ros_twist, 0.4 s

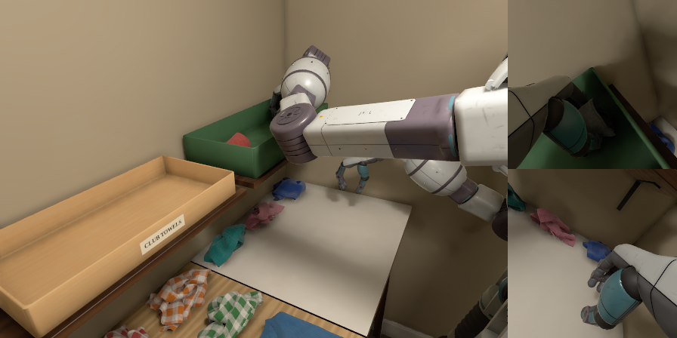R 500 -297 907, 5 0 -100, 100 0 5, 40, tips 21 28 153, 30 88 155, 6 88 155. L 766 -244 1170, 6 0 -100, -100 -3 -6, 24, tips 22 -38 152, 30 -81 154, 6 -83 153. Base. Camera 81 824 1518, 57 -71 -41, -79 -61 -5

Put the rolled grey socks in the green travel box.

right_twist: {linear: {x: 0.000, y: 0.000, z: 0.000}, angular: {x: 0.00, y: 0.00, z: 0.00}}
right_gripper: {position: 0.040}
right_thumb: {thumb_x: 0.000, thumb_y: 0.000, thumb_z: 0.000}
right_index: {index_x: 0.000, index_y: 0.000, index_z: 0.000}
right_middle: {middle_x: 0.000, middle_y: 0.000, middle_z: 0.000}
left_twist: {linear: {x: -0.002, y: 0.002, z: -0.013}, angular: {x: 0.00, y: 0.00, z: 0.00}}
left_gripper: {position: 0.021}
left_thumb: {thumb_x: 0.000, thumb_y: 0.000, thumb_z: 0.000}
left_index: {index_x: 0.000, index_y: 0.000, index_z: 0.000}
left_middle: {middle_x: 0.000, middle_y: 0.000, middle_z: 0.000}
cmd_vel: {linear: {x: 0.000, y: 0.000}, angular: {z: 0.000}}
